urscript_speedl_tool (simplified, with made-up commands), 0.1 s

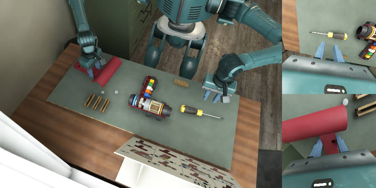R -206 775 614, 0 100 -1, -47 -1 -88, 45. L 309 683 413, 0 100 0, -94 0 34, 28. Base. Camera 839, 3 85 53, 100 -3 0

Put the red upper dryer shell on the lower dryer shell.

right: speedl(in_tool([0.199, -0.039, -0.065, 0.00, -0.02, 1.48]), a=5)
right: rq_move(165)
left: speedl(in_tool([0.000, 0.000, 0.000, 0.00, 0.00, 0.00]), a=5)
left: rq_move(190)
set_base([0.000, 0.000, 0.00])
